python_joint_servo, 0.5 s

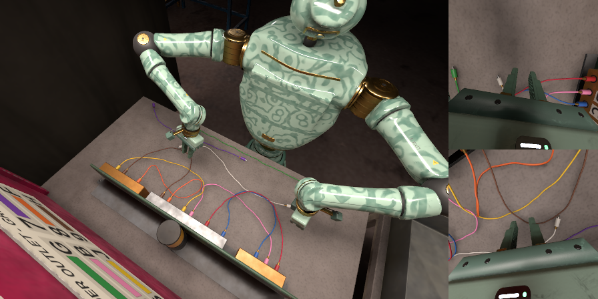R joints 103 61 -125 134 -148 80 -108, 376 -268 90, 27 -6 -96, -22 -98 0, 24. L joints 98 46 -116 119 -136 98 -54, 397 250 94, 4 25 -97, 99 -17 -1, 24. Torso joints 375. Base. Camera 690 65 842, -47 -24 -85, -50 86 4
right.servo_j([1.795, 1.060, -2.185, 2.331, -2.579, 1.389, -1.881])
right.gripper.move(0.024)
left.servo_j([1.718, 0.802, -2.016, 2.075, -2.368, 1.715, -0.946])
left.gripper.move(0.024)
torso.move(0.375)
base.move(0.000, 0.000, 0.000)

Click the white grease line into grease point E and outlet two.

right.servo_j([1.813, 1.198, -2.234, 2.392, -2.624, 1.393, -1.934])
left.servo_j([1.677, 0.846, -1.996, 2.169, -2.389, 1.791, -0.684])
